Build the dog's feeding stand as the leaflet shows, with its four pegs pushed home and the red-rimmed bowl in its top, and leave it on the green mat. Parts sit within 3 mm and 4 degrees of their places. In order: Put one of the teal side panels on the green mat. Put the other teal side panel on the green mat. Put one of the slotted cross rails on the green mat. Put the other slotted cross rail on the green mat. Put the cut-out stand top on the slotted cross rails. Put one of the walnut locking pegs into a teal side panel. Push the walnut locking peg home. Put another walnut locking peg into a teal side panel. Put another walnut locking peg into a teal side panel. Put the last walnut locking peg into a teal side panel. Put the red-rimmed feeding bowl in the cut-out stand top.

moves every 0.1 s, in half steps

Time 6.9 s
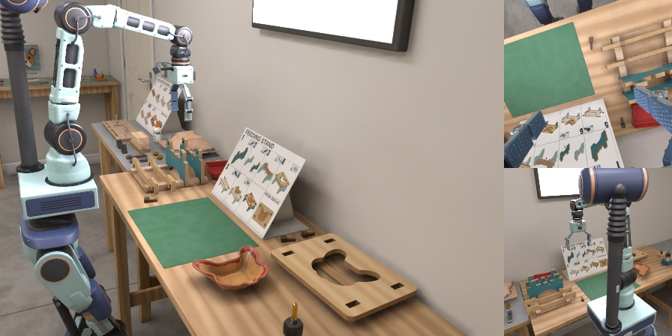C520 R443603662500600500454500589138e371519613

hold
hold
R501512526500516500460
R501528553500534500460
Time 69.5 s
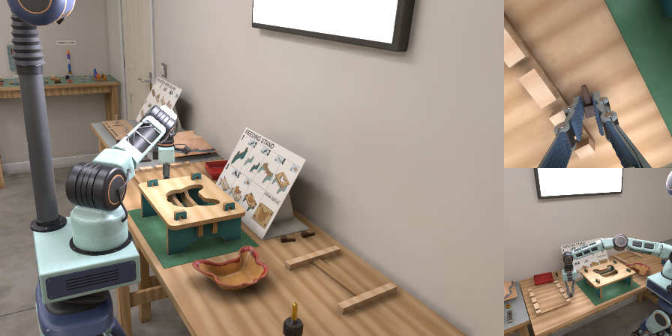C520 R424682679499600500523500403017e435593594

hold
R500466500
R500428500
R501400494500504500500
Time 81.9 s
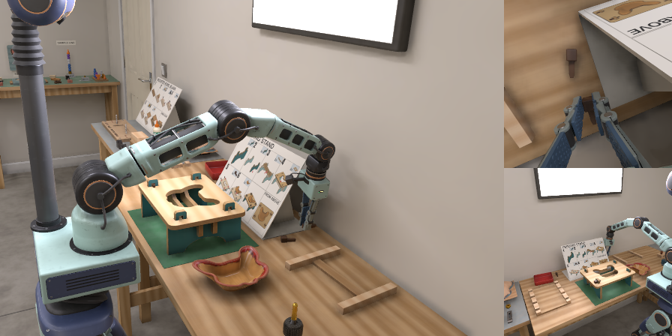C520 R555674601493598516458483589017e492575543

R492400479499488498500
R484414450498474497500
R473436421498458494500
R461460407498446494500
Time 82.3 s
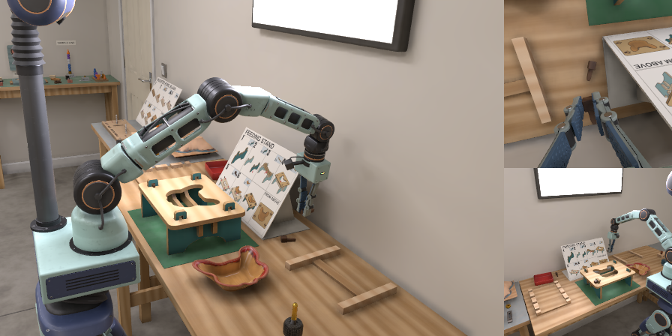C520 R551655589494599514438485577017e487559535

R449472408495436493500
R430476420494426495500
R414474438494420495500
R401474465495420496500
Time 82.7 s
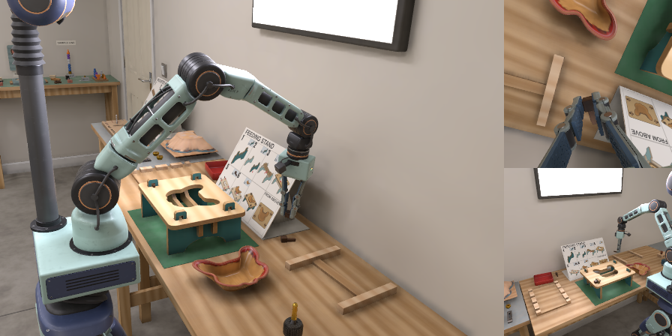C520 R535649573494600507406492533017e477543523

R392476483495420496500
R391478502494424499500
R390478515496426501500
R392486521494430502500
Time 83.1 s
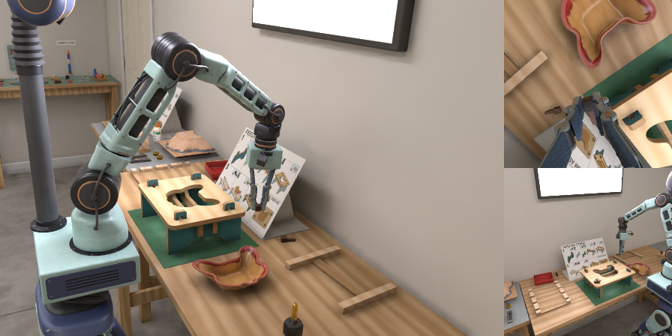C520 R511644573494600500403494477017e463532520

R402500521497436502500
R431526517498456504500
R467544509500480503500
R491536504500494503500
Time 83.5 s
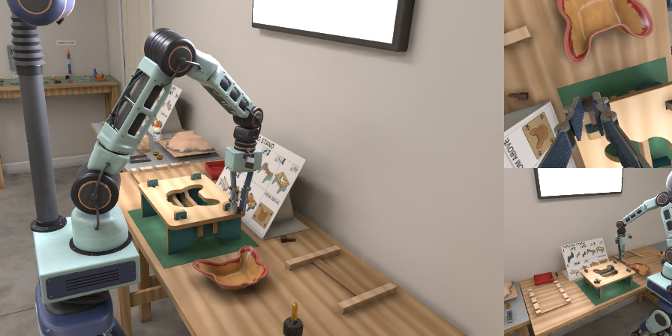C520 R499650576493600496413492452017e459530521

R500514503500498500500
hold
hold
R496504505
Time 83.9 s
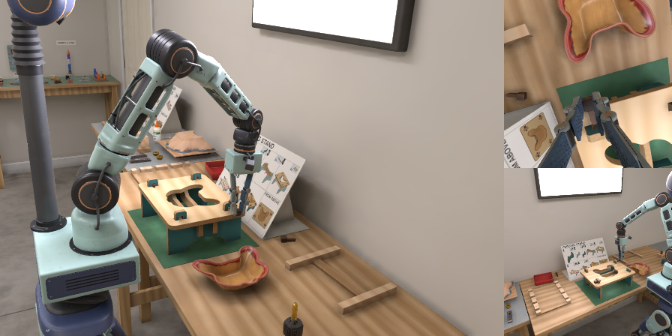C520 R499651576493600496413492451017e460531521

R494508512502500499500
R492508516
R492502516
R491500519
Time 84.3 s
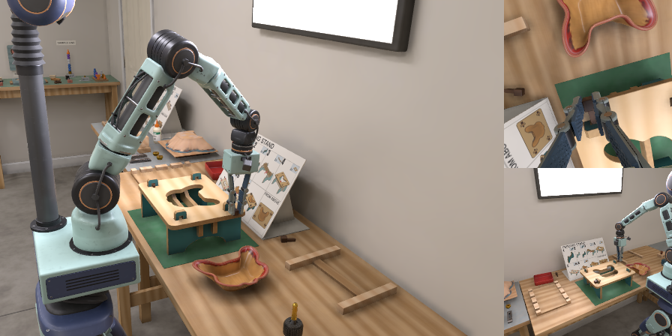C520 R497652579494600496413493451017e460531523

R489500523
R488500521e506504505
R490500520
R492500516
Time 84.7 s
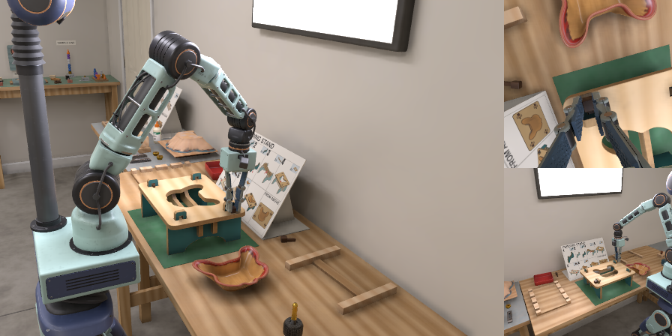C520 R495652584494600496413493451017e461532525

R494500509
R496500505
hold
hold
hold
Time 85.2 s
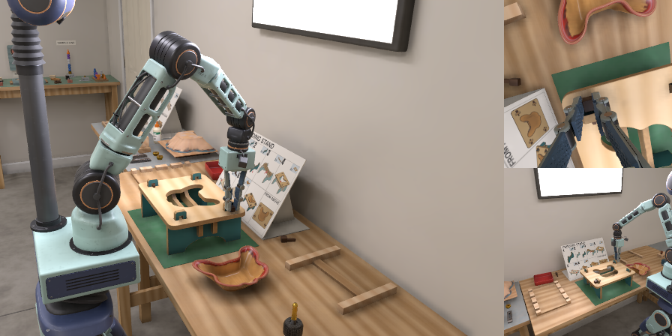C520 R494652585494600497413493451017e461532525

R500500500500500500521
hold
hold
hold
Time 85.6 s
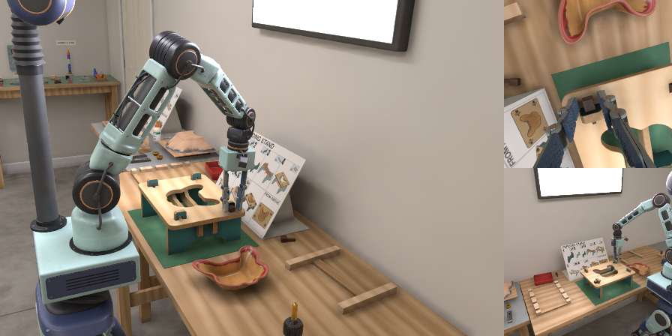C520 R494652585494600497413493451036e461532525

hold
hold
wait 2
R502466499500498500500
R509436496501494502500
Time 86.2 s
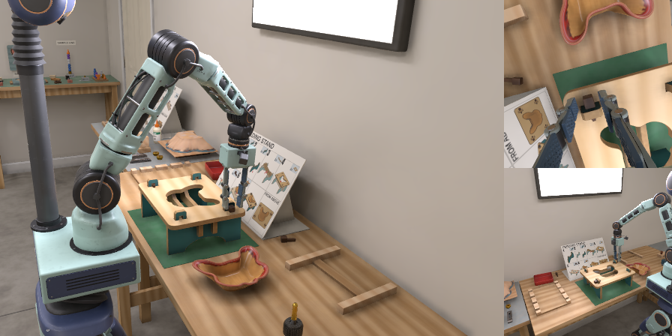C520 R495647585494600497414493450038e460531525

R531432485506476501500
R557452477511456502490
R575492471514442502500
R580532468514438502500
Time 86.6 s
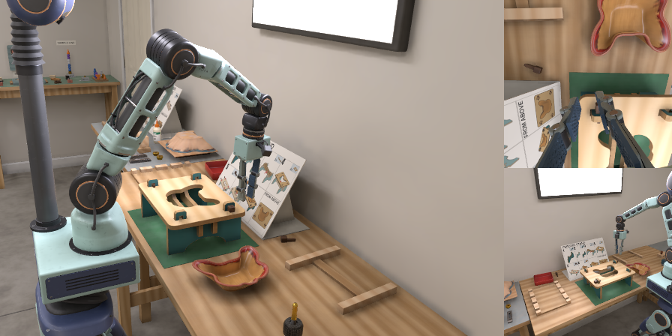C520 R507641580492600502435497424028e461531518

R583554468514436500500
R582558474516436498500
R581560489517434496500
R577560509515436494500
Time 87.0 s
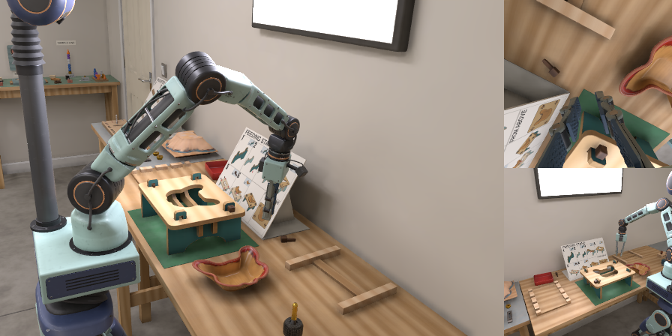C520 R523652575490599509472506404028e478542511

R570556536515442494500
R561550555514448495500
R543538560511460495500
R524522551507476495500
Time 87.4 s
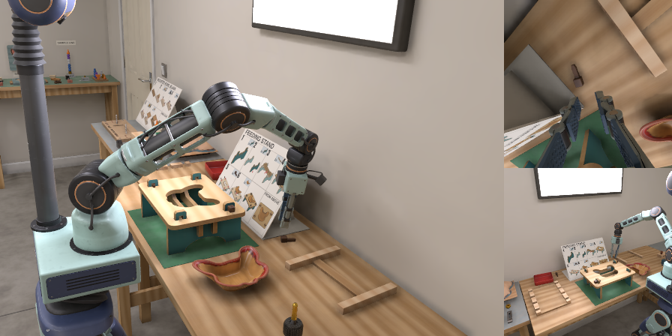C520 R536663586488598515512516402028e492559513

R510508532504488495500
R504502512
hold
hold
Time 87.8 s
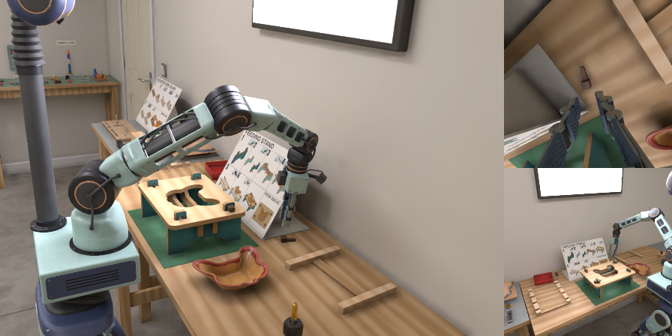C520 R537664589489598515515517403028e493561516

R499522506
R497546510
R497562512
R498560511
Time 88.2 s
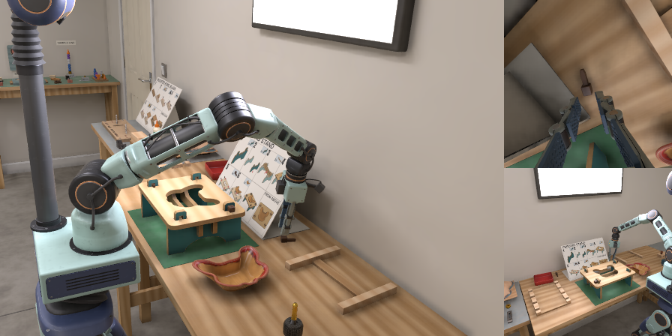C520 R537674591489598515515517403028e495565518

R500552510
R500542507
R501522504
R498506501
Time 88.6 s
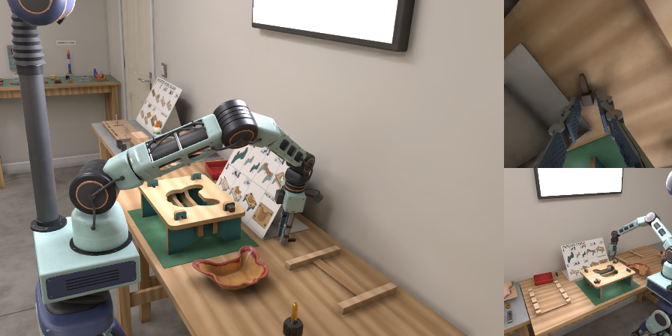C520 R537681592489598515515517403028e497570520

hold
hold
R500500500500500500472
hold
hold
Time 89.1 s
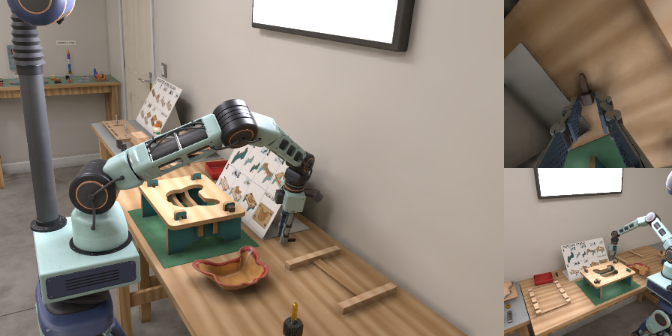C520 R536681592489598516515517403021e497570520

hold
hold
hold
hold
hold
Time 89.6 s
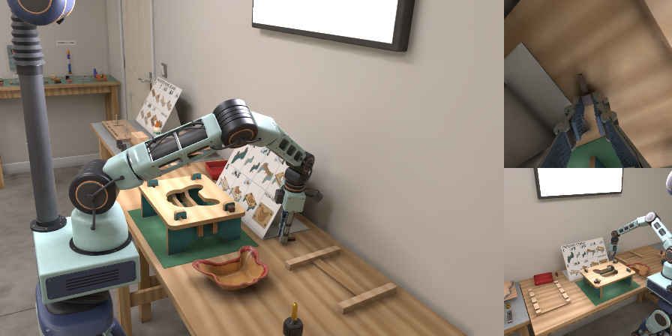C520 R536681592489598516515517403017e497570520

R500472500
R500442500
R500416500
R499408498
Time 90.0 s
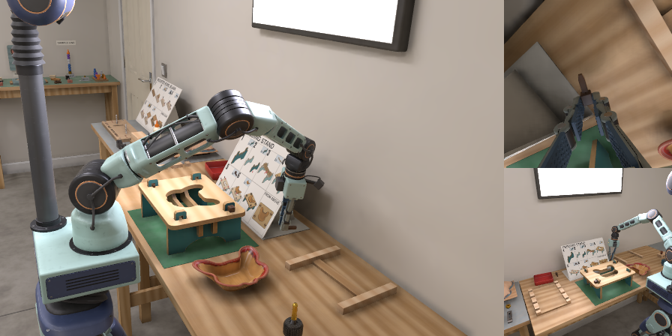C520 R536667592490598516515517403017e494564519

R495404493498506501500
R488406487498514501500
R472418471497528502500
R456434455495540503500
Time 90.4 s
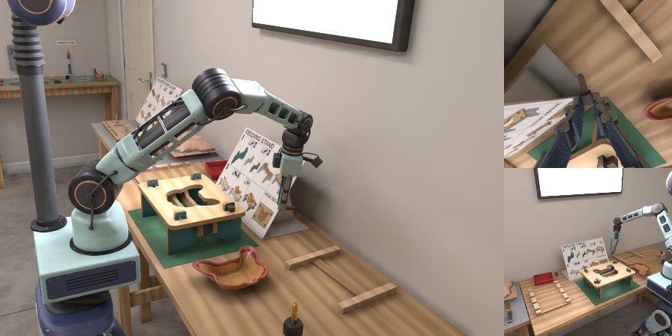C520 R532649588491598516500516401017e486551514

R443458445492552503500
R440482440492558503500
R449500446495552503500
R463506458495540503500
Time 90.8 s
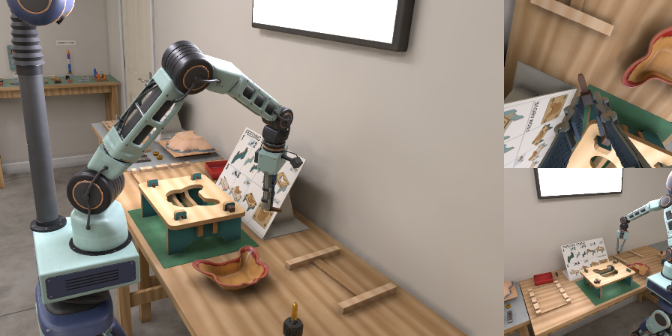C520 R521645577496599514465512407017e471536509

R479504478497520502500
R494502495498506501500
hold
hold
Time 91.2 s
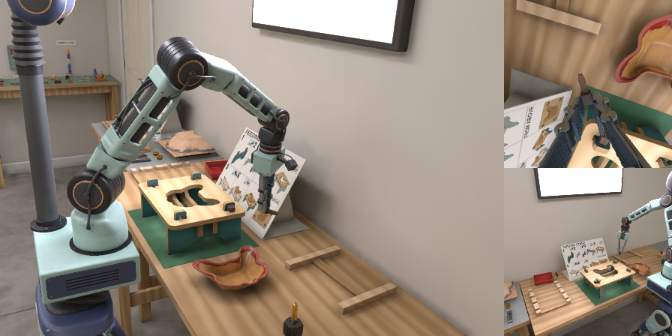C520 R519646574496599513456510411017e468534509

hold
B500502500
B500504500
B500507500
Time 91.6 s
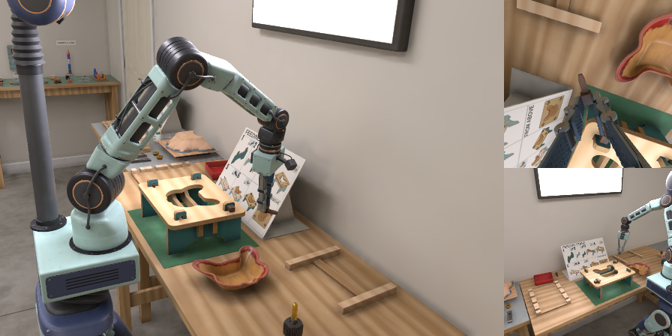C520 R519645574496599513456510411017e468534509

B500509500
B501512500
B501515500
B501518499
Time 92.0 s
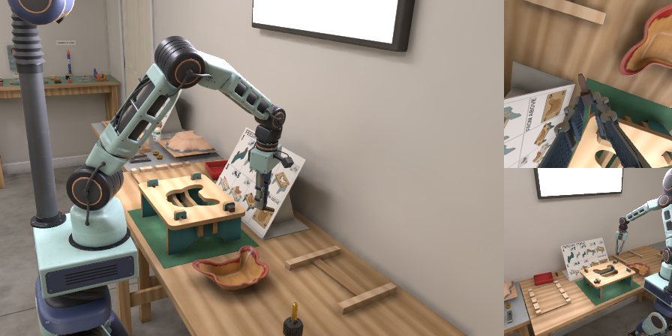C520 R516646580496599513456510411017e466534514

B500521499
B500523500
B501525500
B501526500
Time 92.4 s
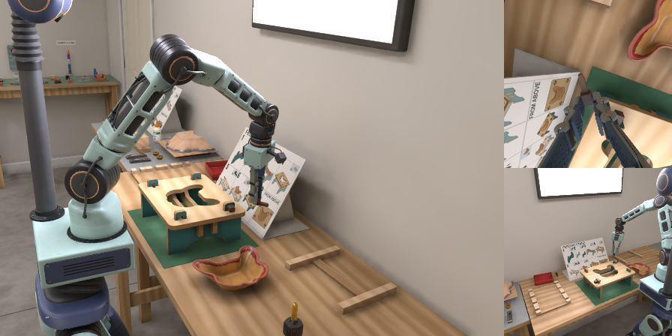C520 R512645589496599513456510411017e461534523

B501528499
B501531499
B501533499
B501535500
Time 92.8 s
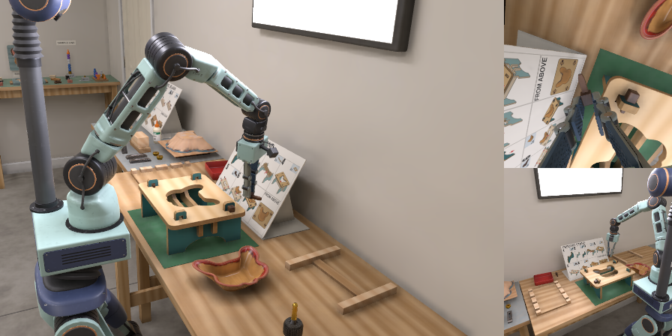C520 R506646601496599513456510411017e456534534

B501536500
B502537499
B502537499
B501538499
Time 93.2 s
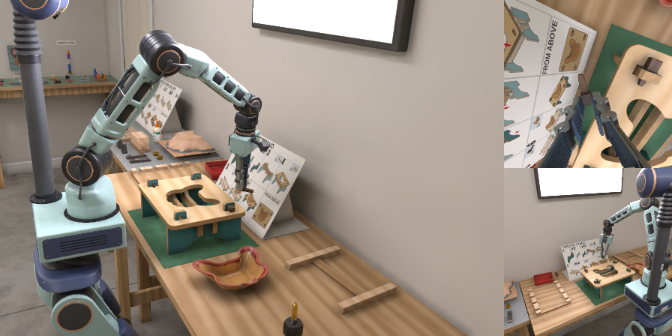C520 R500645614496599513456510411017e449534549

B501539500
B501539500
B501540499
B501540499
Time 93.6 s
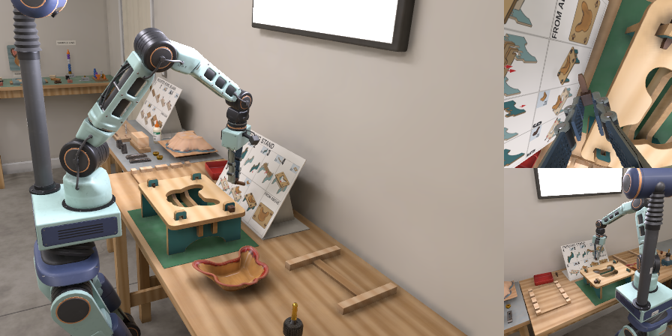C520 R492646631496599513456510411017e442534564

B502540499
B502540499
B501539499
B501539500
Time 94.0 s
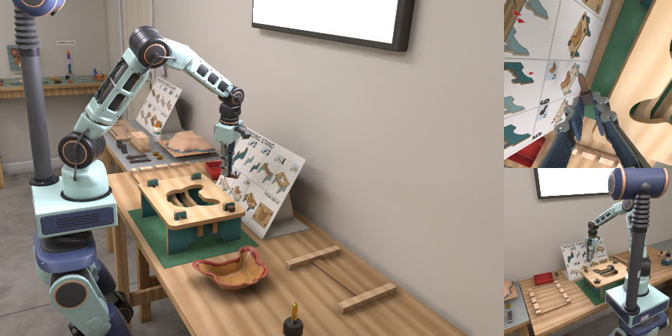C520 R485646646496599513455510411017e434534580

B501537500
B501535499
B501534499
B501533500
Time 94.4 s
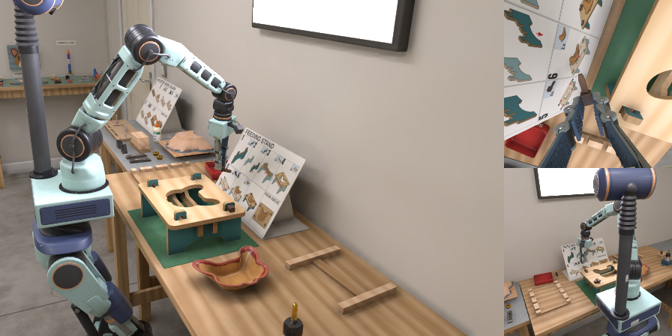C520 R478645660496599513455510411017e428534594

B501532500
B501530499
B501527499
B501525500
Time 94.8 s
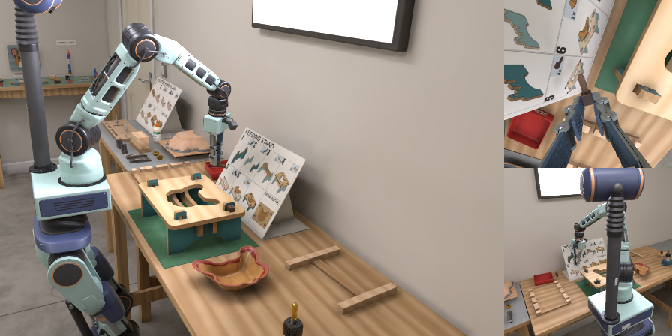C520 R473646671496599513455510411017e422534605

B501523500
B501522500
B501519499
B501516499
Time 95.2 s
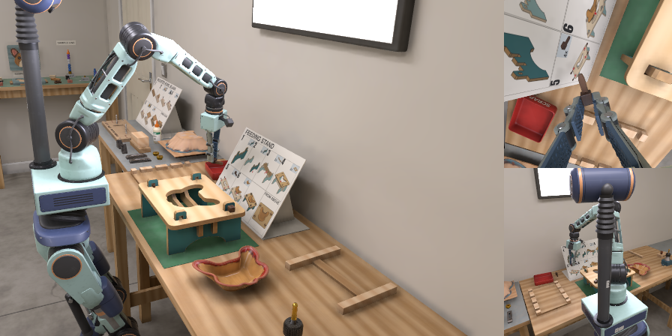C520 R470646679496599513455510411017e418534614

B500512500
B500510500
B500508500
B500505500
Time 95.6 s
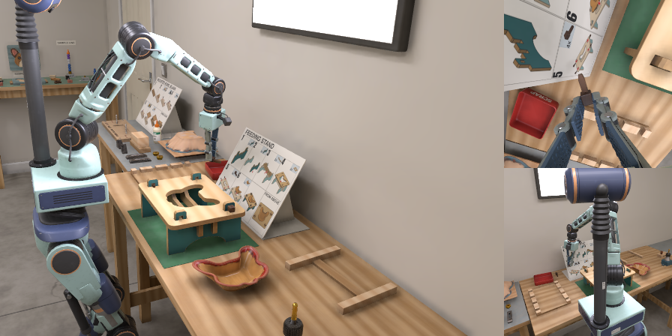C520 R468646683496599513455510411017e416534618

hold
hold
hold
hold
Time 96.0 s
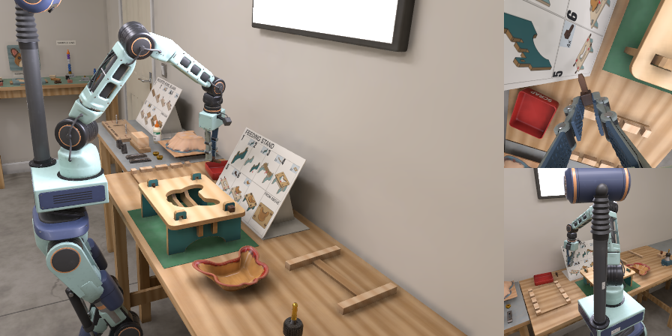C520 R468645683496599513455510411017e416534618

R481500484498516501500
R460498467498534501500
R443496455497548500500
R434498449496554501500
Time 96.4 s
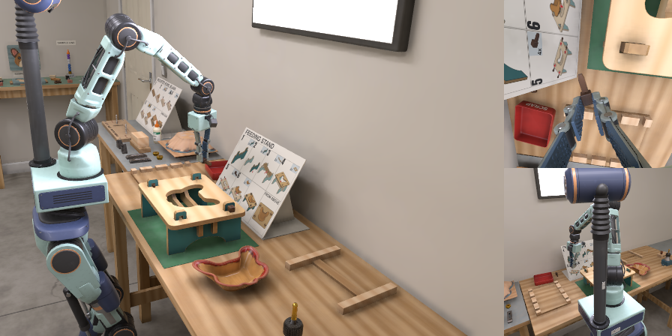C520 R459645676500599513433509427017e407528618

R436502448497554502500
R441508451500550503500
R460522467500534503500
R480532485498516501500
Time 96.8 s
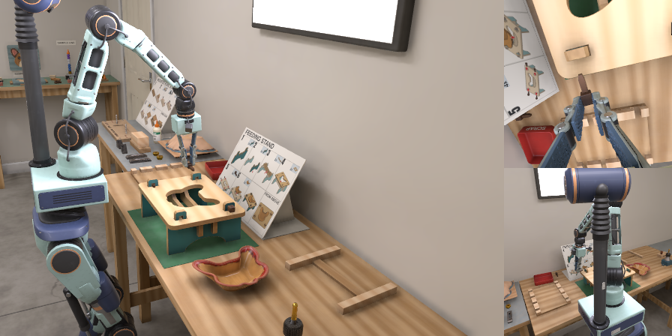C520 R448647667503599512414509450017e392522618

R495526496498506501500
hold
hold
hold
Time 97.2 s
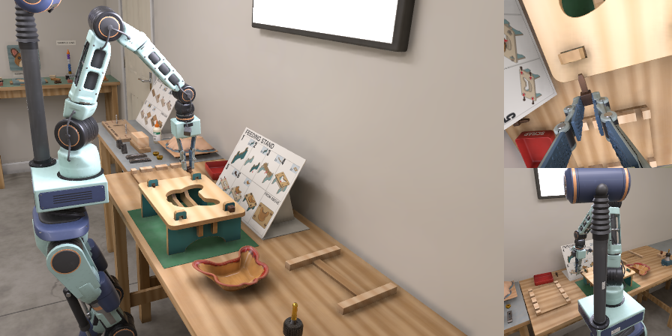C520 R448651666503599511412508452017e394523619

R507500490498498504500
R516500481496500505500
R517504478498500504500
R512508482
